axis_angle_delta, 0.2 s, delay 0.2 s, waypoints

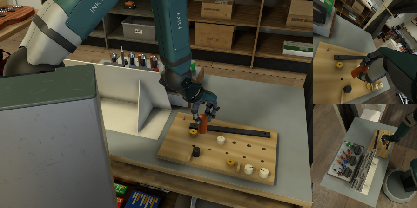R 241 -420 142, 0 0 -100, 37 -93 0, 23, tips 15 28 124, 24 66 125, 6 66 125. Base. Camera -492 -138 767, 80 -14 -59, -20 -98 -3

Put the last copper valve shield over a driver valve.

position: 10.0 0.5 4.1; rotation: 0.00 0.00 1.00 6.0; gripper: 0.8; thumb: 0.1 0.8 -0.2; index: -0.1 -0.5 -0.1; middle: 0.0 -0.4 -0.1
base: 0.0 0.0 0.0
